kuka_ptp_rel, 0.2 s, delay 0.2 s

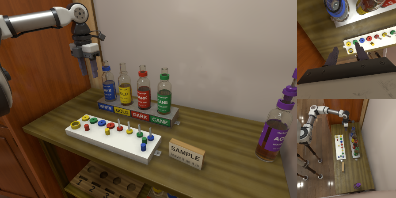R joints -80 94 82 108 84 96 154, 670 205 217, 1 1 -100, -6 -100 -1, 52. Torso joints 650. Base. Camera 176 -319 457, 78 40 -48, 44 -90 -4

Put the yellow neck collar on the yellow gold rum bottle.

PTP_REL {A1 -4.91, A2 -2.32, A3 3.84, A4 5.30, A5 3.51, A6 -2.22, A7 -1.14}
